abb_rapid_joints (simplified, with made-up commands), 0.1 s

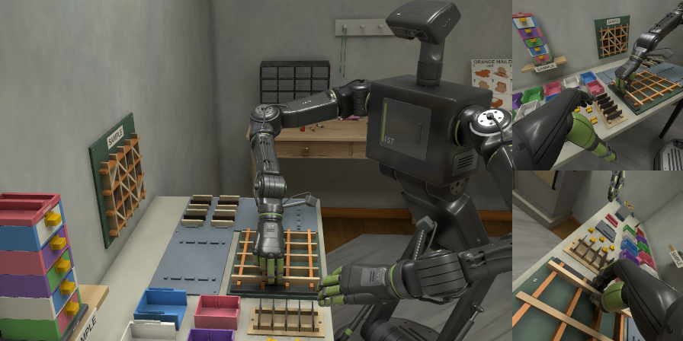R joints 82 23 -104 84 72 -33 17, 541 16 38, 3 4 -100, 60 80 5, 2, tips 15 37 124, 24 55 125, 5 55 125, -9 35 63, -21 40 53. L joints 58 51 -48 66 117 -76 -34, 534 272 146, -26 -46 -85, -70 70 -16, 96, tips 15 12 123, 21 -106 124, 4 -106 125, -13 -107 122, -28 -104 102. Torso joints 418. Base. Camera 1103 816 731, -50 -78 -38, -84 54 -2
T_ROB_R: MoveAbsJ [81.6,22.7,-104.0,83.6,71.9,-33.1,17.3], v10, fine, tool0;
T_ROB_R: g_MoveTo 2.5;
T_ROB_R: Set_thumb [14.5,37.3,123.9];
T_ROB_R: Set_index [23.8,54.8,125.4];
T_ROB_R: Set_middle [5.0,54.8,124.9];
T_ROB_R: Set_ring [-9.3,34.7,62.6];
T_ROB_R: Set_little [-21.0,39.8,53.0];
T_ROB_L: MoveAbsJ [57.9,50.9,-48.3,65.8,117.2,-76.0,-34.5], v10, fine, tool0;
T_ROB_L: g_MoveTo 96.0;
T_ROB_L: Set_thumb [15.1,12.0,123.1];
T_ROB_L: Set_index [21.1,-105.6,124.2];
T_ROB_L: Set_middle [4.0,-106.2,125.3];
T_ROB_L: Set_ring [-12.5,-106.9,121.5];
T_ROB_L: Set_little [-28.1,-104.4,102.2];
Set_torso [417.9];
Set_base [0.0,0.0,0.0];

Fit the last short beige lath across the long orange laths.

T_ROB_R: MoveAbsJ [80.9,22.5,-104.1,83.2,71.3,-32.6,17.4], v40, fine, tool0;
T_ROB_R: g_MoveTo 0.0;
T_ROB_R: Set_thumb [17.7,58.4,114.8];
T_ROB_R: Set_index [21.0,43.5,120.7];
T_ROB_R: Set_middle [5.0,44.1,119.2];
T_ROB_R: Set_ring [-9.4,35.4,62.2];
T_ROB_R: Set_little [-20.8,39.9,52.9];
